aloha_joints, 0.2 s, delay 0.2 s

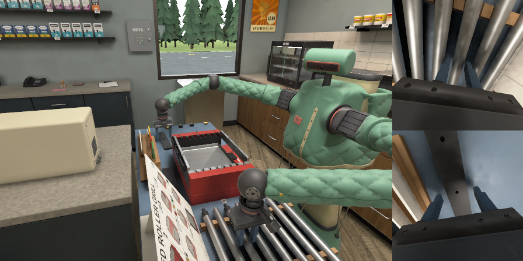R joints 102 47 -108 85 -81 81 -58, 890 -350 34, 0 1 -100, -100 -7 0, 70. L joints 115 65 -121 102 98 -80 -57, 754 484 37, 0 0 -100, 100 0 0, 33. Torso joints 492. Base. Camera 1038 898 613, -26 -88 -40, -96 28 0
[2.004, 1.138, -2.107, 1.774, 1.708, -1.393, -0.998, 0.30, 1.785, 0.821, -1.885, 1.485, -1.414, 1.414, -1.005, 0.63, 0.492, 0.000, 0.000, 0.000]

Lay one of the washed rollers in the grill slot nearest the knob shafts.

[2.000, 1.135, -2.112, 1.772, 1.707, -1.385, -0.999, 0.00, 1.785, 0.820, -1.885, 1.485, -1.414, 1.414, -1.005, 0.63, 0.493, 0.000, 0.000, 0.000]
